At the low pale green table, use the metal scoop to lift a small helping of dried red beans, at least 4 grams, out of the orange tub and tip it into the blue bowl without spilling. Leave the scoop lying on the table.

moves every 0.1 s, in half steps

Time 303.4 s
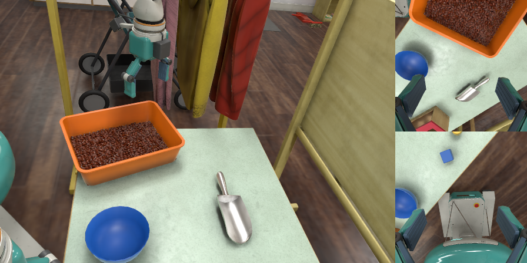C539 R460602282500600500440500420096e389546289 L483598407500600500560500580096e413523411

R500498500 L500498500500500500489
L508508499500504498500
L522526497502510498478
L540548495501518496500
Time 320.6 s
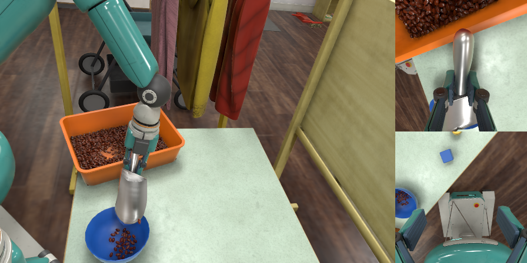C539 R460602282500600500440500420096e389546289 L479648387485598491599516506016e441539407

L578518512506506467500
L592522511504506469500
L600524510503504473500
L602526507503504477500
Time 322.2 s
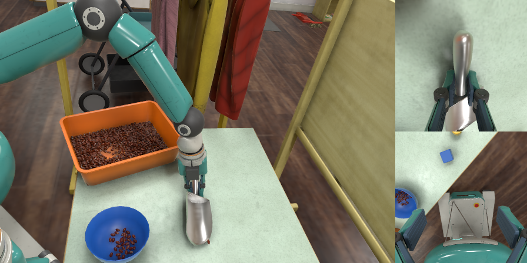C539 R460602282500600500440500420096e389546289 L520666390519598495598481500015e458559404

hold
L500498500500500500516
hold
hold
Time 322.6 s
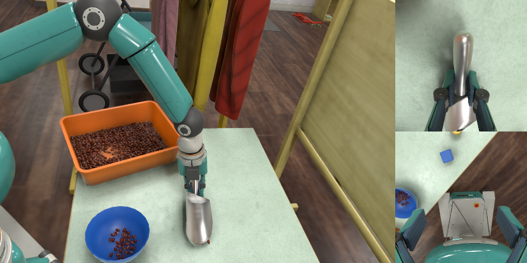C539 R460602282500600500440500420096e389546289 L520666390519598495598481500019e458559404

hold
hold
hold
hold
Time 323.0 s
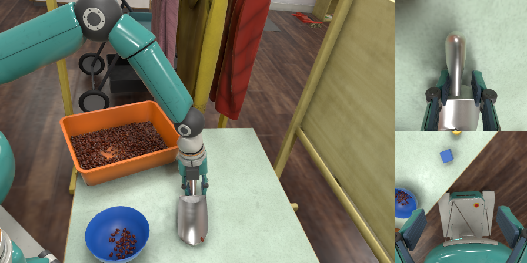C539 R460602282500600500440500420096e389546289 L520666389519598495598481500031e458559404

L496486502
L494472503500500500510
L492448501
L490424501500500500530
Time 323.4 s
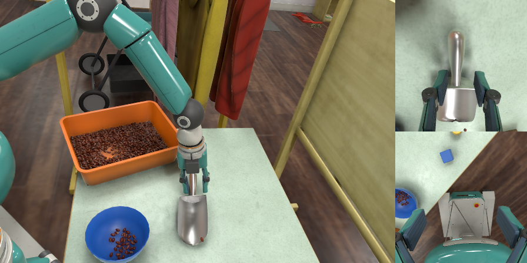C539 R460602282500600500440500420096e389546289 L519661390519598495598481500038e456555404

L492406501
L494400501500500500520
L494418501
L496442502
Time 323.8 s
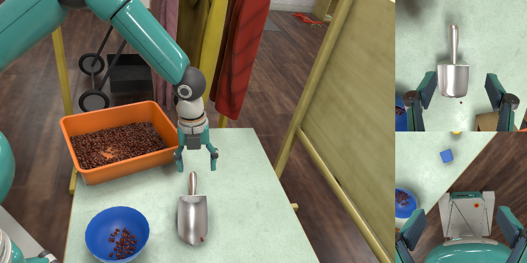C539 R460602282500600500440500420096e389546289 L518642390519598495598481500070e448544405

L498470502
L500488500
hold
hold
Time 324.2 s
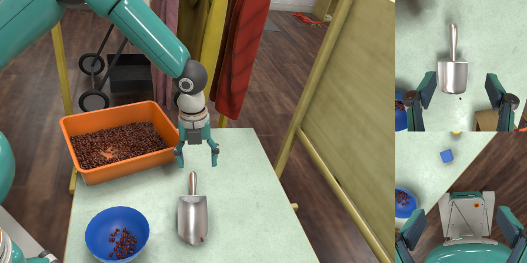C539 R460602282500600500440500420096e389546289 L518638390519598495598481500070e446543405

hold
hold
hold
hold
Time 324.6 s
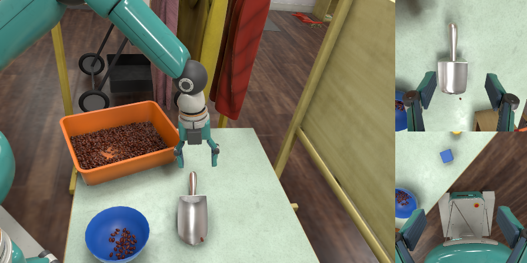C539 R460602282500600500440500420096e389546289 L518638390519598495598481500070e446543405

hold
hold
hold
hold
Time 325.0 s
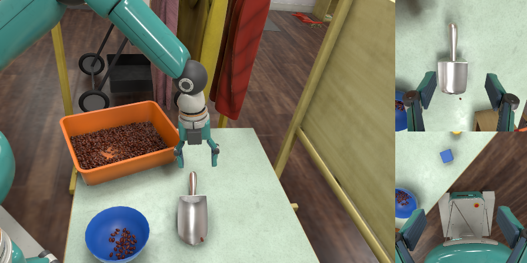C539 R460602282500600500440500420096e389546289 L518638390519598495598481500070e446543405

hold
hold
hold
hold
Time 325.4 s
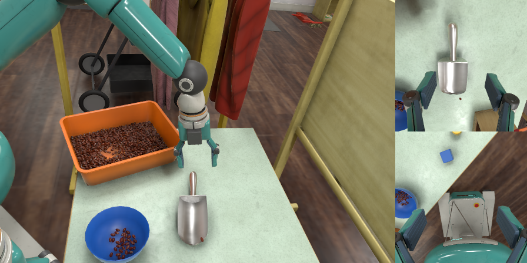C539 R460602282500600500440500420096e389546289 L518638390519598495598481500070e446543405

done
